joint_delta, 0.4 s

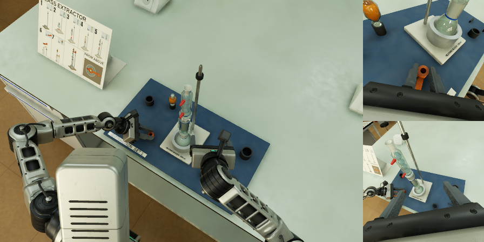R joints 89 33 -49 120 -113 94 48, 454 -56 390, 69 39 -62, 49 -87 0, 90. L joints 65 66 -89 98 -70 26 -44, 504 222 43, 46 -61 -64, -80 -60 0, 25. Torso joints 417. Camera 81 -161 1193, 42 23 -88, 53 -85 3

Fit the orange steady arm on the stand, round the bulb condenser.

L612516485572356544746494
